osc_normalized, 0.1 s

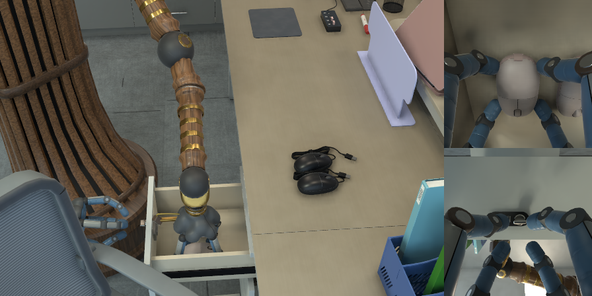R 539 -198 611, 70 69 -19, -40 60 69, 40, tips 0 -30 179, 30 0 178, 0 30 179, -29 0 179. L 735 -83 542, 0 0 -100, -100 0 0, 72, tips 0 46 178, 46 0 178, 1 -46 178, -45 1 178. Camera 1442 -749 1818, -50 55 -67, 75 66 -2

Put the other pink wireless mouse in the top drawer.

[0.000, 0.000, 0.000, 0.000, 0.000, 0.000, 0.59, 0.000, 0.000, 0.000, 0.000, 0.000, 0.000, 0.000, 0.000, 0.000, 0.000, 0.000, 0.000, 0.000, 0.000, 0.000, 0.000, 0.000, 0.000, 0.27, 0.000, 0.019, 0.006, 0.025, -0.007, 0.006, 0.006, -0.025, 0.006, -0.025, 0.007, 0.006]
